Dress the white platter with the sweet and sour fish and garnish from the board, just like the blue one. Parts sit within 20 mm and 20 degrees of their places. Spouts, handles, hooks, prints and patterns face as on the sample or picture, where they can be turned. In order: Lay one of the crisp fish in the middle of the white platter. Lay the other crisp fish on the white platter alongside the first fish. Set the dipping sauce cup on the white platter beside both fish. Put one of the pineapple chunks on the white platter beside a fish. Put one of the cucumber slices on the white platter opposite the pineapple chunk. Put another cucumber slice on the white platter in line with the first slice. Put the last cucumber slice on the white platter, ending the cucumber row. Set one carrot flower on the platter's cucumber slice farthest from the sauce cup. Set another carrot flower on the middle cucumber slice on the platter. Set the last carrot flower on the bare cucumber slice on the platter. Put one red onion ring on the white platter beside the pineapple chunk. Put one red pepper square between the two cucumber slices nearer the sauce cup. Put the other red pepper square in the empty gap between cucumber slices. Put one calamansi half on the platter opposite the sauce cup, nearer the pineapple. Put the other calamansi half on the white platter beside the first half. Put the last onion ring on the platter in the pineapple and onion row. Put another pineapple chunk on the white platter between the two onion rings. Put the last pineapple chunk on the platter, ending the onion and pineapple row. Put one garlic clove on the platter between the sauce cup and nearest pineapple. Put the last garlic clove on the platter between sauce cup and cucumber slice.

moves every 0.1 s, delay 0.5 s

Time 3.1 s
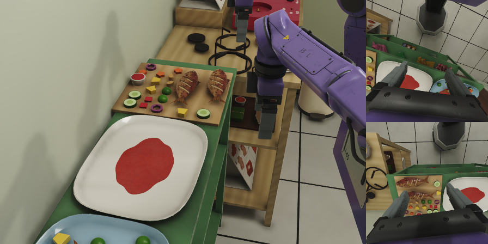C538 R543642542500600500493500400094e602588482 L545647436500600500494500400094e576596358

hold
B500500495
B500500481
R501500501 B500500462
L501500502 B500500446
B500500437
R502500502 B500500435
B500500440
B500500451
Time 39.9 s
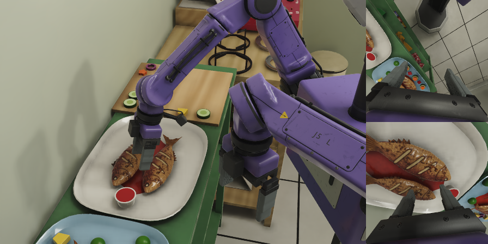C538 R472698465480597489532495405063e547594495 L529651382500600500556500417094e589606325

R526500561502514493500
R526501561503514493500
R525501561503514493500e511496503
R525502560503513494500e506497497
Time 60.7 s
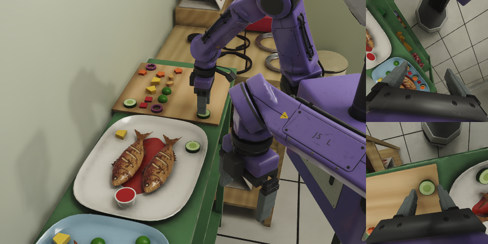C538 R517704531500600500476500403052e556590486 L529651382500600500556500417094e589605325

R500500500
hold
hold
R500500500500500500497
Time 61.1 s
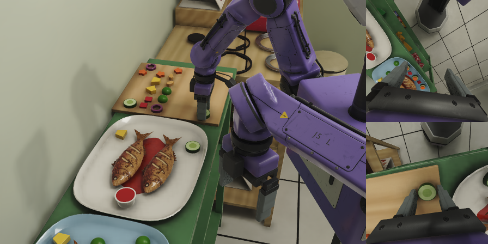C538 R517710531500600500477500403052e552591489 L529651382500600500556500417094e589605325

R500500500500500500496
hold
R500500500500500500497
hold
hold
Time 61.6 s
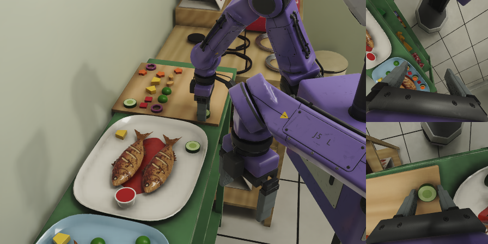C538 R517711531500600500477500403052e552591489 L529651382500600500556500417094e589605325

hold
hold
R500496500
R500490500
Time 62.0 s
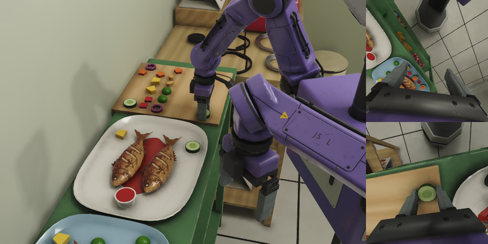C538 R517711531500600500477500403045e552591489 L529651382500600500556500417094e589605325

R498482496
R495474488
R489473475
R483475461500501500500
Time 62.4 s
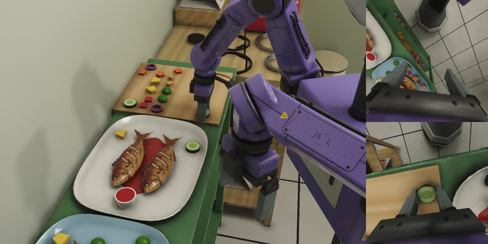C538 R517711531500600500477500403045e552591489 L529651382500600500556500417094e589605325

R479483449e514504462
R477490443e511506463
R478496440e510505473
R480499439499501500500e512500488
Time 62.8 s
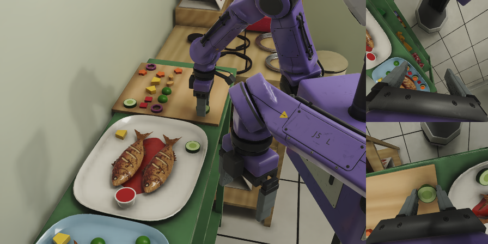C538 R515703527500600500476500403045e557590483 L529651382500600500556500417094e589605325

R483500439e512496501
R486500438e510495508
R488501437e506495511
R489503436e501497511
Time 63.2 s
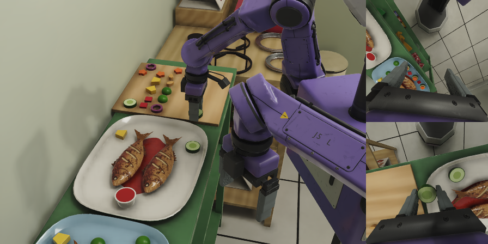C538 R508698508500600501476501403045e562591470 L529651382500600500556500417094e589606325

R491509439499501500500e493499510
R493515444e485502508
R495523457e478504507
R498529475e475506506
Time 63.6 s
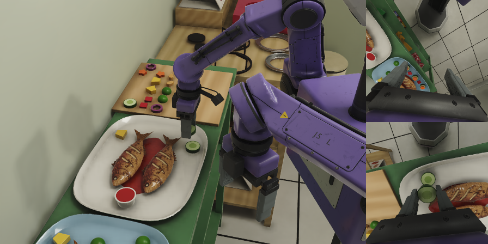C538 R503698487500600501475501403045e566590470 L529651382500600500556500417094e589605325

R499530490
R500525498
R500516500
R500508500
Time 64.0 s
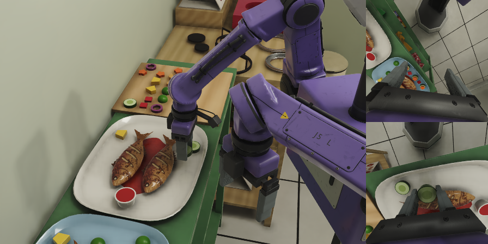C538 R501702469500600501474501403045e564590472 L529651382500600500556500417094e589606325

hold
hold
hold
R500500500500500500507
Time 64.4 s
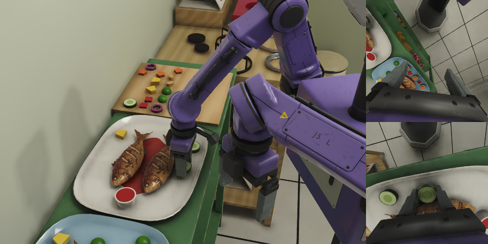C538 R500712465500600500474500403045e555593473 L529651382500600500556500417094e589606325

hold
hold
hold
R500498500
R500492500
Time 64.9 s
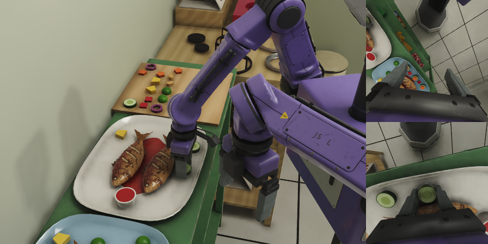C538 R500712465500600500474500403045e554593473 L529651382500600500556500417094e589606325

R500484501
R498474505
R494467511
R485469526500500501500
R477477542
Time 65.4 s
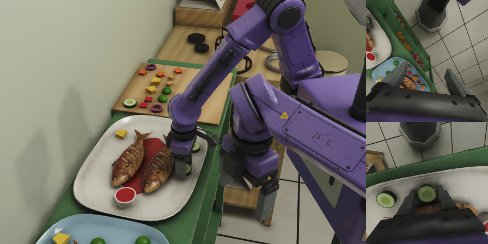C538 R500712465500600500474500403052e555593473 L529651382500600500556500417094e589606325

R470488554500499501500
R467495558501499501500
R467499559501499502500
R467500559
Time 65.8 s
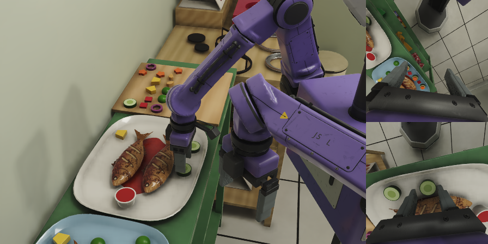C538 R500705466500600500474500403052e559591475 L529651382500600500556500417094e589606325

R468500559501500503500
R467500559
R467500559501500503500
R466501560501499502500
